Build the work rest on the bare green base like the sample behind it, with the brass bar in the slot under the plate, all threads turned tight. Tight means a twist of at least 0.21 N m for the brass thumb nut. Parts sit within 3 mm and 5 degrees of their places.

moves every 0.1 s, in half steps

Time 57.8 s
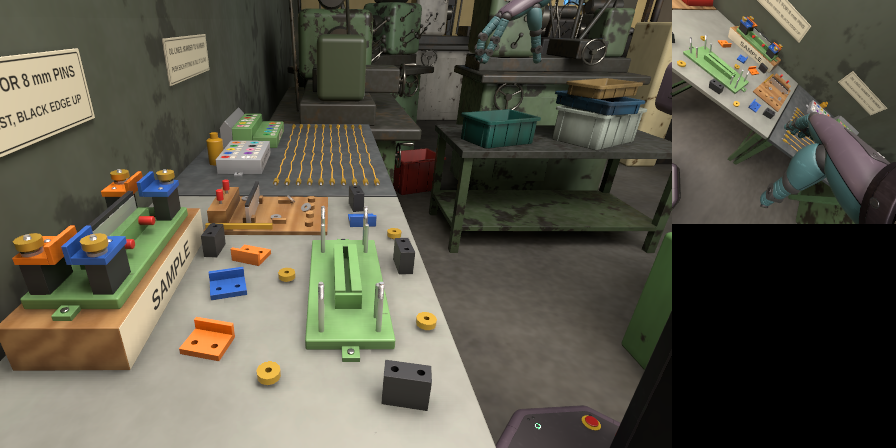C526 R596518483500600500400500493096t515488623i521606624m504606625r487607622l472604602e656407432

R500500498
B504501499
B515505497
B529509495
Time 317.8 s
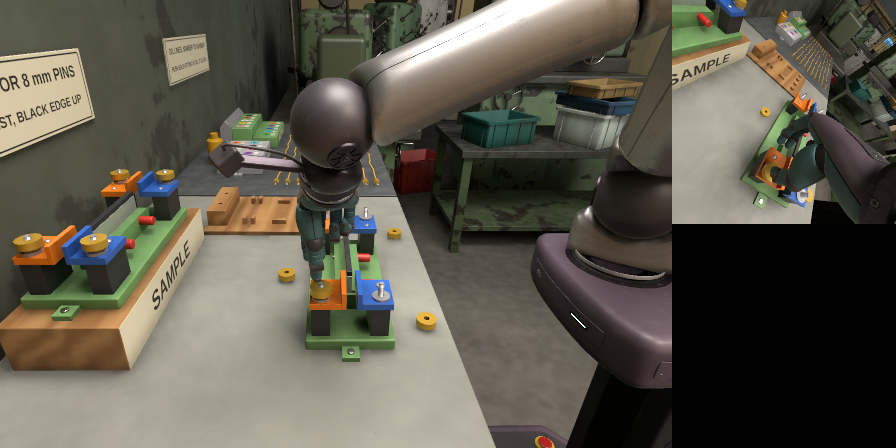C526 R496573366501600500485500599036t515522624i524572626m506573625r490540566l479539560e583484340

R488506535500404502500
R488508535500404502500
R488512537502404502500
R485514540502404502500
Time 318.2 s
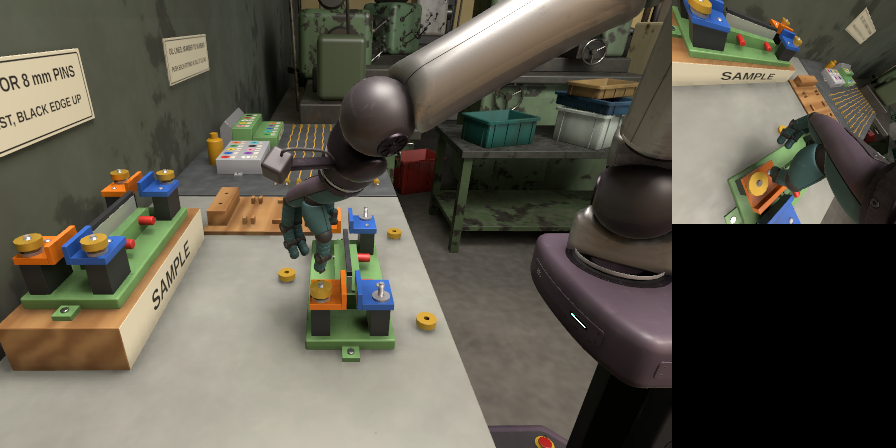C526 R494575371501600500436501577036t515522624i524572626m506573625r490540566l478539560e589476351

R485514540500408502500
R485514540500414502500
R488512539500424502500
R488510537500434502500e485490581
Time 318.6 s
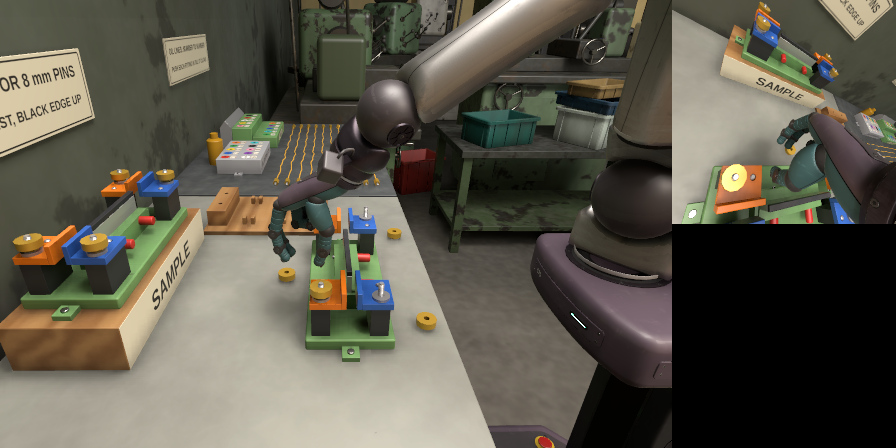C526 R491578377501600500407501538036t515522624i524572626m506573625r490540566l478539560e588473365

R489508533500442502500e483496578
R489508531500448502500e481498578
R491508529500448502500e482502586
R491508529500448502500e482504588
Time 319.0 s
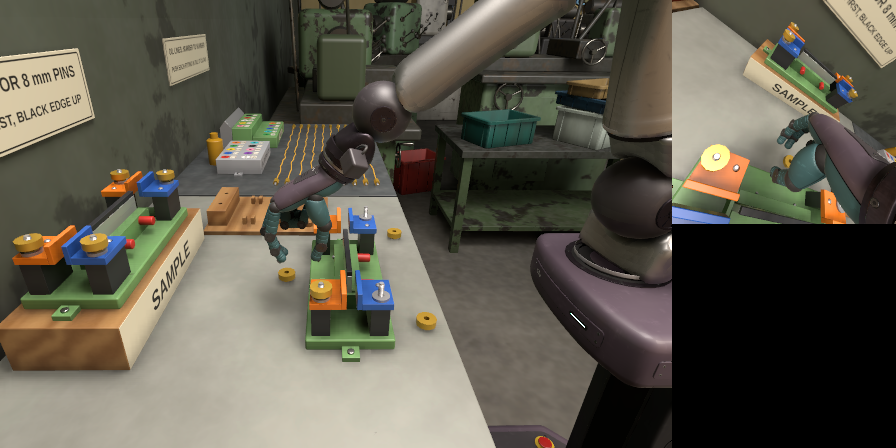C526 R489580382501600500400501507036t515522624i524572626m506573625r490540566l478539560e585472378

R491508529500446502500e480510588
R489510529500442502500
R489512531500434502500
R487512532500424502500
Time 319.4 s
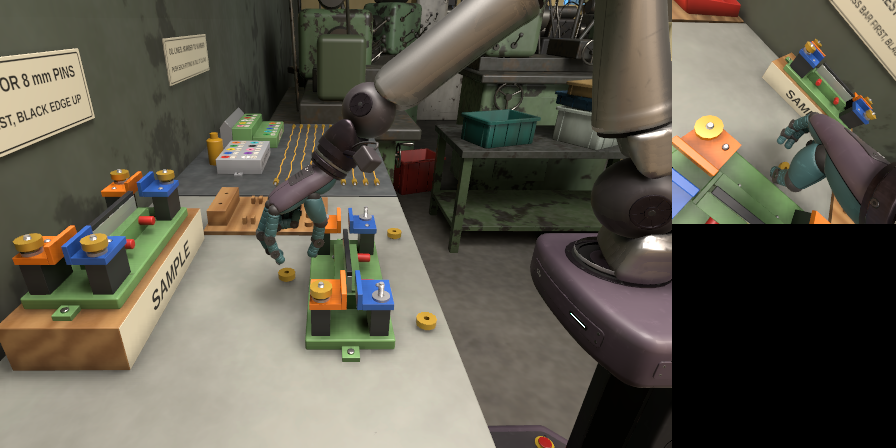C526 R488582386501600501403501476036t515522624i524572626m506573625r490540566l478539560e581474393

R486512534500414502500
R486514536498408502500
R488516535498404502500
R490518535498404502500
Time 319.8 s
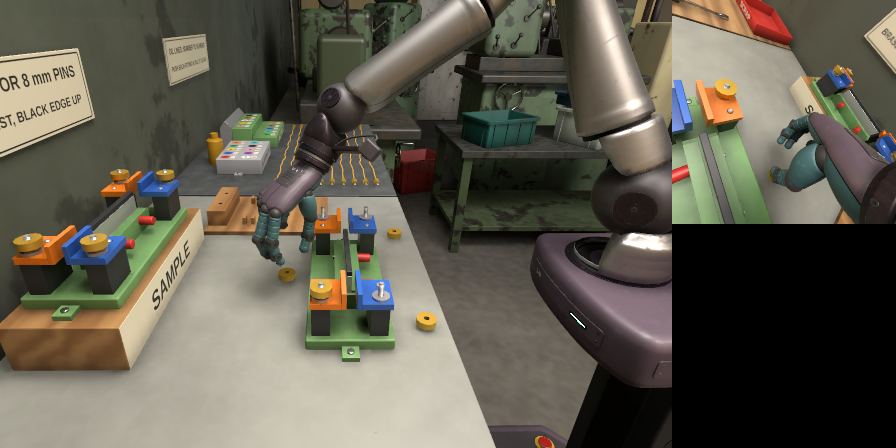C526 R485584391501600501426501433036t515522624i524572626m506573625r490540566l478539560e575481410

R487530541500408502500e434572572
R485542546500416500500
R488546539500436500500
R494540523500456500500
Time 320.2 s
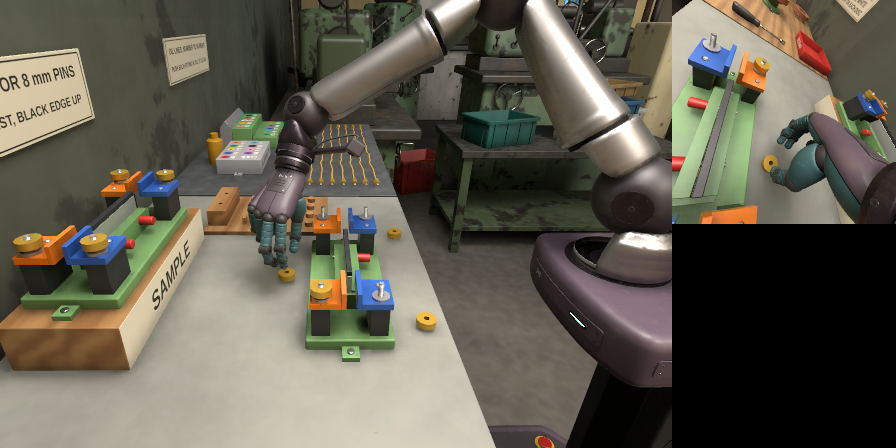C526 R482590398500600500465500406036t515522624i524572626m506573625r490540566l478539560e564493421

R498526510500476500500
R502512502500488500500
hold
hold
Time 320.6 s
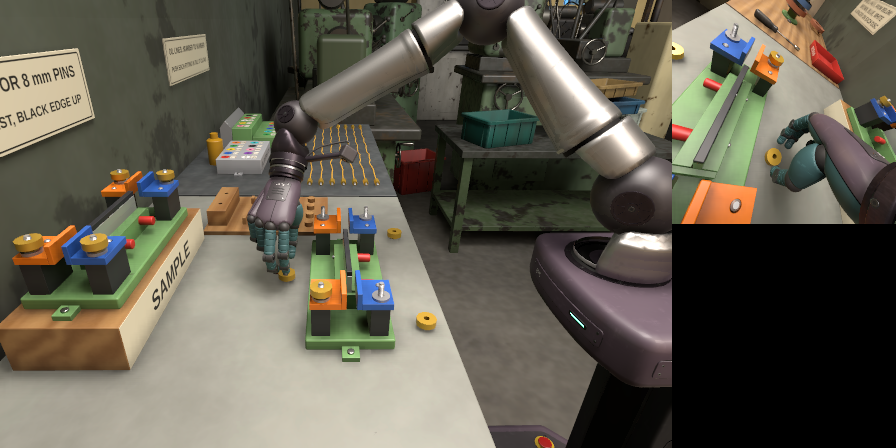C526 R482593399500600500475500403036t515522624i524572626m506573625r490540566l478539560e561497423

hold
hold
hold
R503498496
R501498496
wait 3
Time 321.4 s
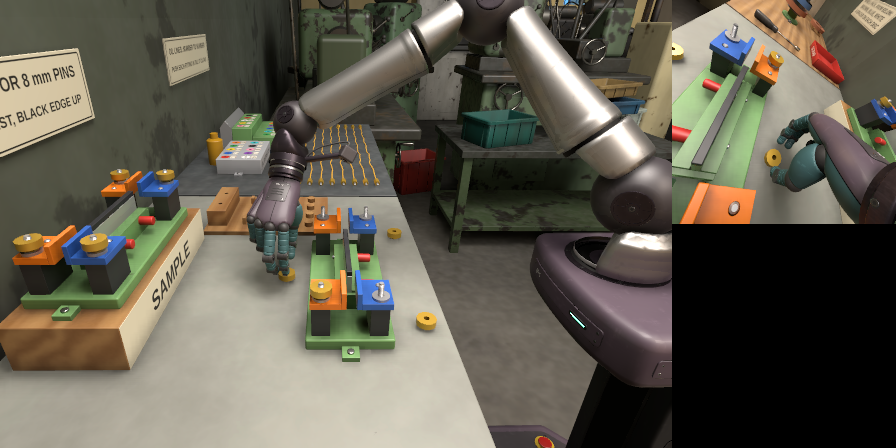C526 R482593399500600500475500403036t515522624i524572626m506573625r490540566l478539560e561497423

R502512498
R502526498
R502532498
R502530500
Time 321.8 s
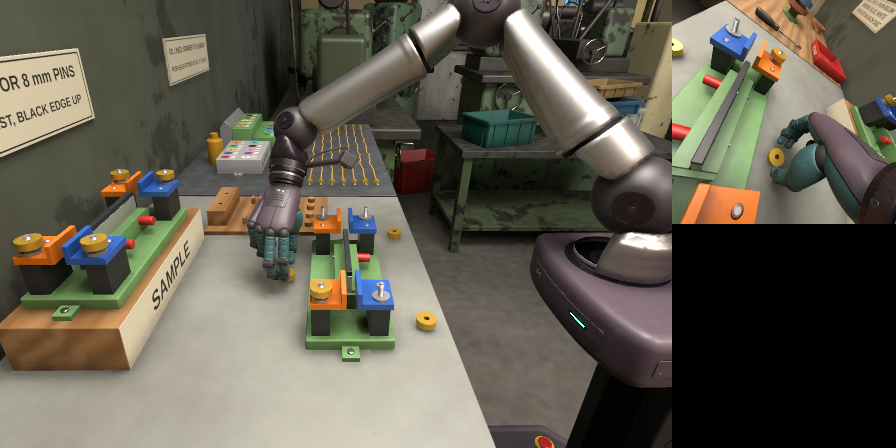C526 R482596398500600500475500403036t515522624i524572626m506573625r490540566l478539560e560498424

R502518500
hold
hold
hold
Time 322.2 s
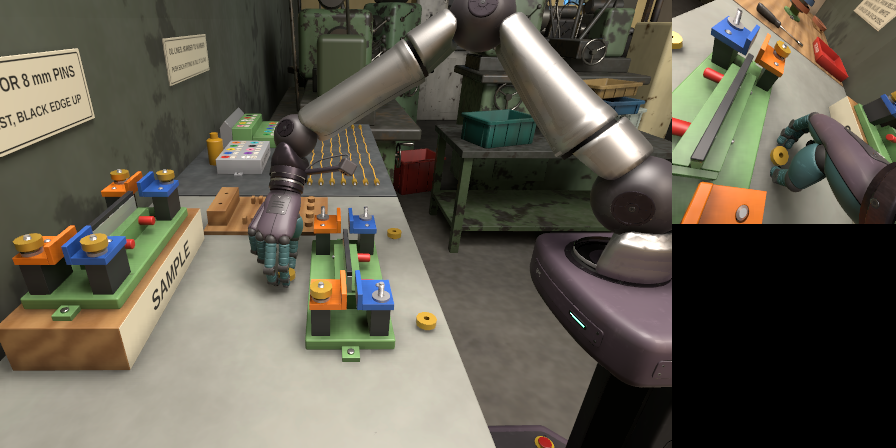C526 R482599398500600500475500403036t515522624i524572626m506573625r490540566l478539560e559499424

R502500498
hold
Rt500505500i500494500m500495500
hold
Ri500494500m500495500
Rt500504500i500494500m500495500
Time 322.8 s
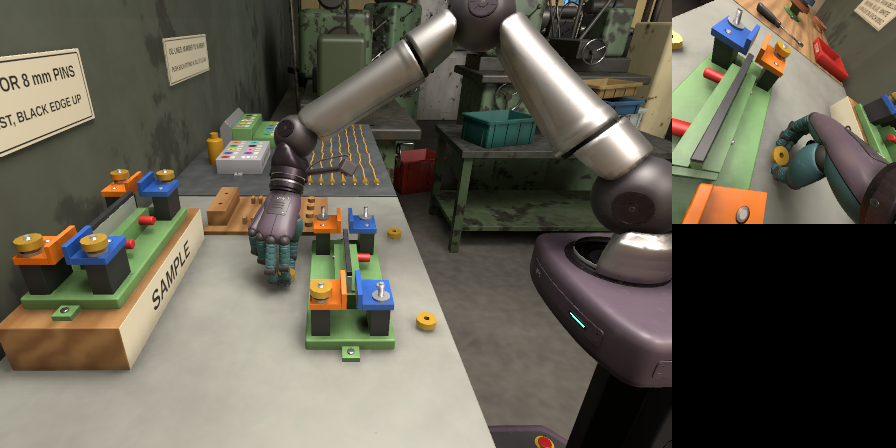C526 R482599398500600500475500403026t515526624i524566626m506567625r490540566l478539560e559499424

R502498500t500499500i500494500m500495500
Ri500499500m500494500
Rt501503499i499497499m500499499
Rt501510498i499496499m500499499r500500499l500501499
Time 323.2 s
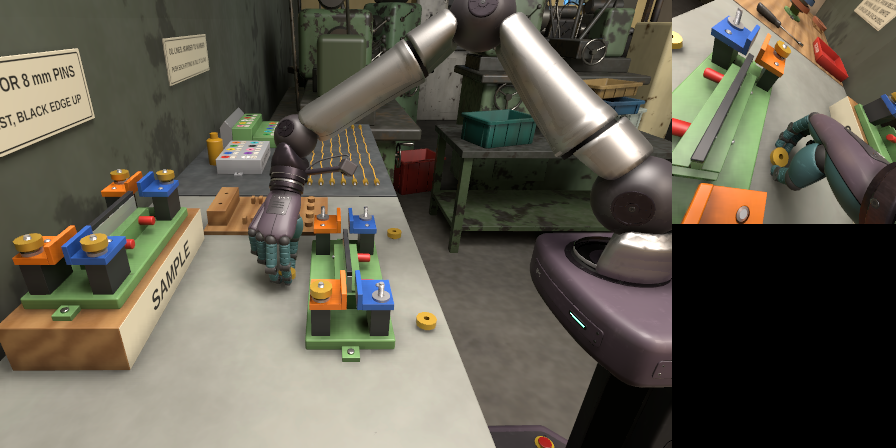C526 R482599398500600500475500403024t515524624i524564626m506564626r490540566l478539560e559499424

Rt501514497i499494498m500498498r500500497l501500497
Rm500496498
R502488500500498500500i499493498r500500497l501501497
R502470500500496500500r500500497l501501497
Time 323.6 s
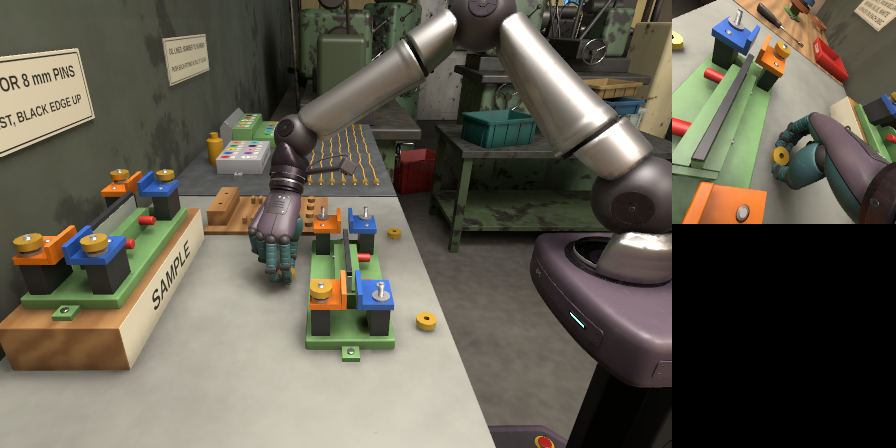C526 R482599398500600500476500403022t514527624i524564626m506564625r490540563l479539557e559499424

R507444509500488500500
R518420525500476500500r500500497l500500498
R531404547500462500500t501512497r500500497l500500498
R546398570500450500500t502513497i499492498m500495498l500500498
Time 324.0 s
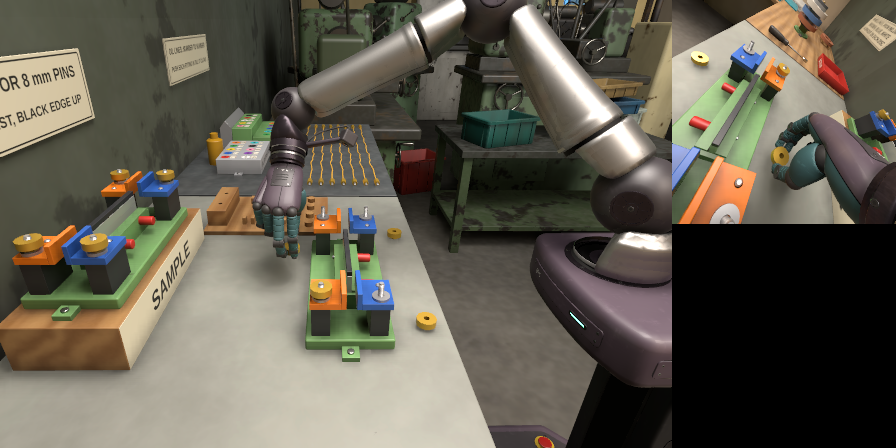C526 R485586403500600500490500401022t514527624i524563626m506565625r490540559l479540554e562496424

R555402586500442500500t502515496m500494498r500501498l500501498
R560412593500438500500r500501498l500501498
R557430586500444498500i498492497
R549454573500456498500r500501499l500501499
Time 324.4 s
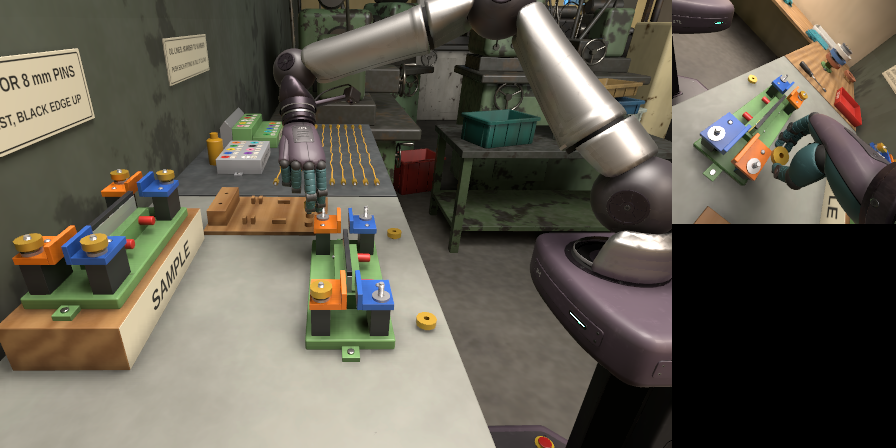C526 R494573417499600500522500402022t515527624i524563626m507565625r490541557l478541552e566495426

R535480550500470498500
R522504530500482498500
R510514512r499501499
R505512505
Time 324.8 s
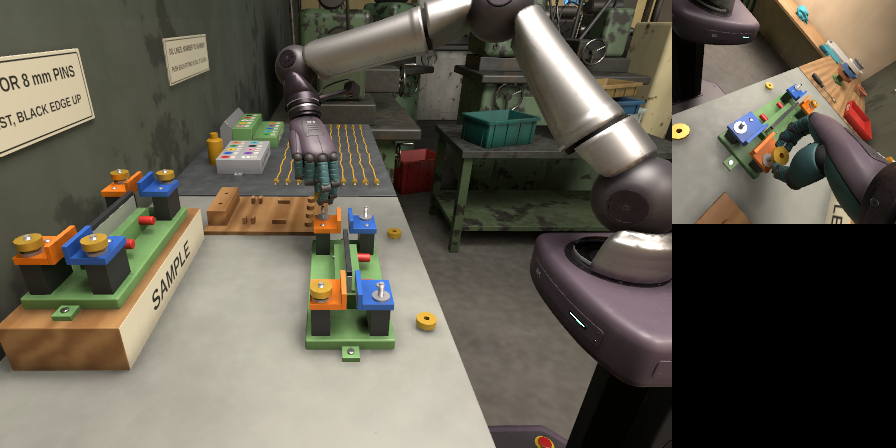C526 R497573422500600500532500405022t515527624i524563625m507565625r490542556l478542551e567496428

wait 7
R502498498
hold
hold
R502502498
R504504499
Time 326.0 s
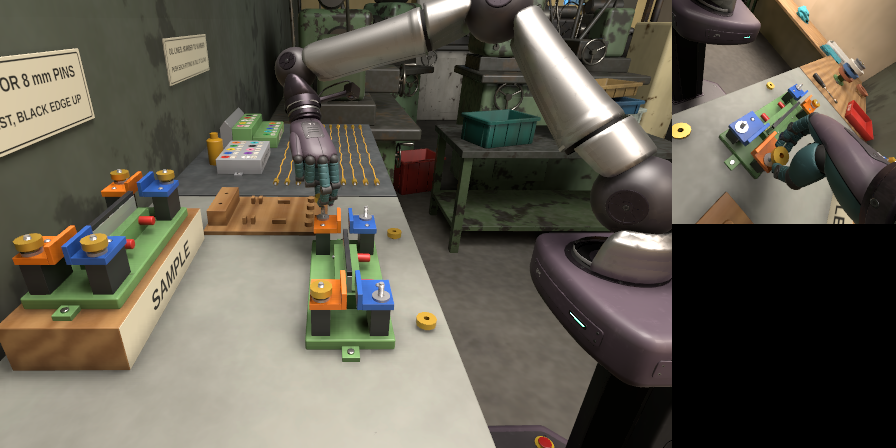C526 R497573422500600500532500405022t515527624i524563625m507565625r490542556l478542551e567496428

R504506499
R504506499500496500500
R502508498500476500500
R502508498500454500500
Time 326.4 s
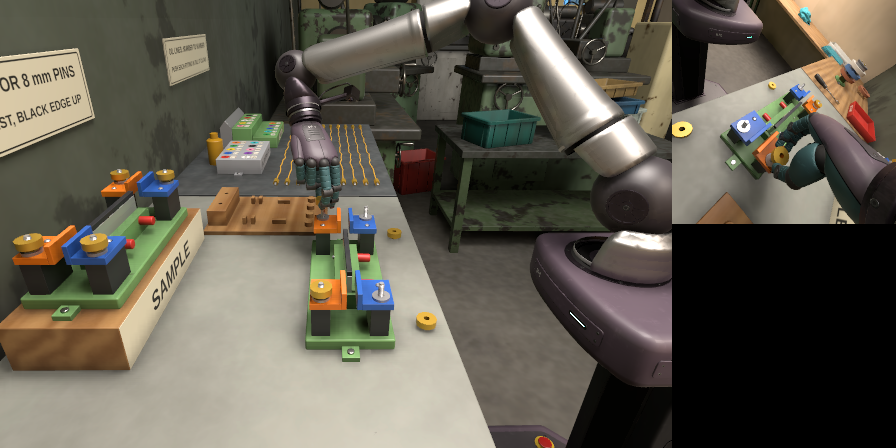C526 R498575422500600500535500406022t515527624i524563625m507565625r490542556l478542551e566497428

R502508498500438500500
R502506500500434500500
R502502498500450500500
R502500500
